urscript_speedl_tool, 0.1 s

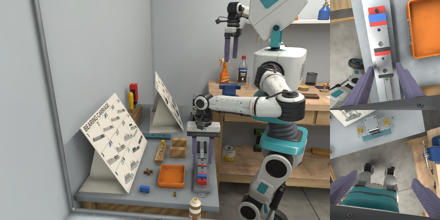R 364 236 1473, 0 100 0, 52 0 85, 128. L 147 576 955, 0 100 0, -99 0 12, 52. Base. Camera 623, -1 34 94, 100 2 0

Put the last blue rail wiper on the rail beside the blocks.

speedl(in_tool([0.000, 0.000, 0.000, 0.00, 0.00, 0.00]), a=5) # right
rq_move(0) # right
speedl(in_tool([-0.003, -0.004, -0.050, 0.00, 0.00, 0.00]), a=5) # left
rq_move(152) # left
set_base([0.000, 0.000, 0.00])
